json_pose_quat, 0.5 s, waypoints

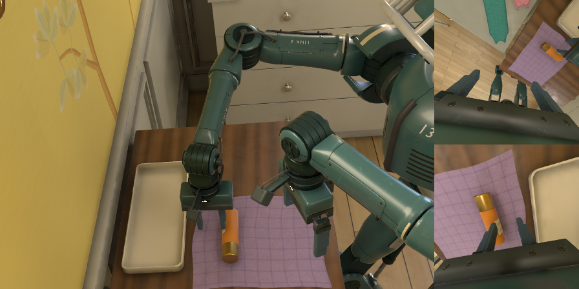R 512 -131 65, 0 0 -100, 93 -36 0, 41. L 400 116 300, 0 0 -100, 0 -100 0, 110. Base. Camera 673 676 1103, -17 -70 -69, -94 33 -10
{"right": {"position": [0.512, -0.131, 0.065], "rotation": [0.001, -0.826, -0.564, -0.001], "gripper": 0.041}, "left": {"position": [0.400, 0.116, 0.300], "rotation": [0.000, 1.000, 0.000, 0.000], "gripper": 0.110}, "base": [0.000, 0.000, 0.000]}

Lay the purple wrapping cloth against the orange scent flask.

{"right": {"position": [0.548, -0.146, 0.025], "rotation": [-0.002, -0.826, -0.564, -0.003], "gripper": 0.026}}
